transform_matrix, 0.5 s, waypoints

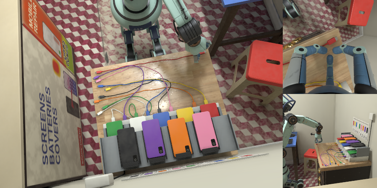R 412 241 41, -5 32 -95, 76 63 17, 16, tips 0 -16 133, 14 8 133, -14 8 132. Base. Camera 867 -41 1054, -28 -2 -96, 17 98 -7
matrix: -0.646 0.762 -0.050 0.412 0.712 0.625 0.319 0.241 0.274 0.170 -0.947 0.041; gripper: 0.016; thumb: 0.000 -0.016 0.133; index: 0.014 0.008 0.133; middle: -0.014 0.008 0.132
base: 0.000 0.000 0.000

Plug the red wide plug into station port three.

matrix: -0.655 0.753 -0.059 0.404 0.703 0.636 0.319 0.250 0.277 0.168 -0.946 0.003; index: 0.014 0.008 0.132
